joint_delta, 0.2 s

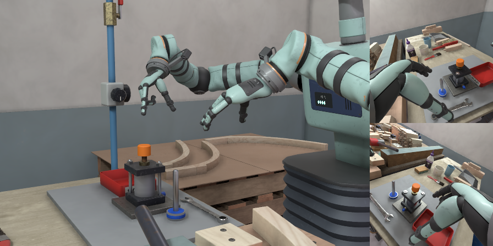R joints 66 61 -34 103 108 -81 60, 551 -142 221, -17 37 -91, 93 38 -1, 61, tips 13 -11 103, 13 89 104, 5 37 63. L joints 64 60 -37 133 81 -97 132, 484 97 220, 11 -56 -82, -98 -21 2, 81, tips 13 10 103, 20 -89 104, 5 -89 105. Torso joints 222. Base. Camera 874 851 346, -37 -92 -15, -93 37 0

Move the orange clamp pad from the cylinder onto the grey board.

R495516506529501502516501t500500500i501500500m500500500 L505510502525507488522500t500500500 B510503498
